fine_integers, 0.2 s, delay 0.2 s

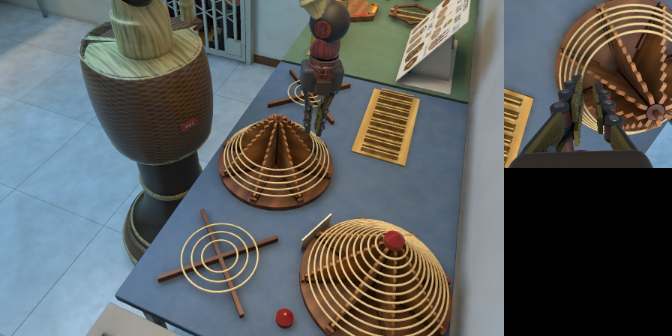R 539 167 179, 0 -1 -100, -67 -75 1, 13. Base. Camera 987 -455 825, -50 46 -73, 67 74 0
53864,16730,17851,29286,-11163,8,1301,0,0,0

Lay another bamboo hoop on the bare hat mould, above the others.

57472,7500,17798,29225,-11286,-12,1300,1,3,2
